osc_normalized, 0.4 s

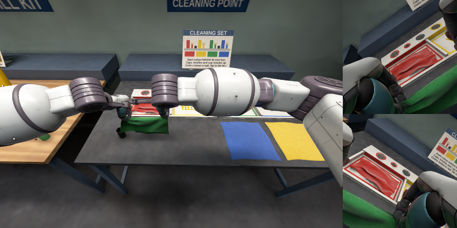R 618 36 180, 1 0 -100, 100 -2 1, 0, tips 20 55 150, 30 66 153, 6 69 153. L 616 219 165, -1 0 -100, -100 1 1, 0, tips 23 -53 150, 30 -72 154, 6 -74 153. Base. Head 0 46. Camera 212 0 608, 70 0 -72, 0 -100 0

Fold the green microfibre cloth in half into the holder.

[0.002, 0.001, 0.007, 0.000, 0.000, 0.000, 1.00, 0.000, 0.000, 0.000, 0.000, 0.000, 0.000, 0.000, 0.000, 0.000, 0.001, 0.000, 0.011, 0.000, 0.000, 0.000, 1.00, 0.000, 0.000, 0.000, 0.000, 0.000, 0.000, 0.000, 0.000, 0.000, 0.000, 0.000, 0.000, 0.000, 0.000]
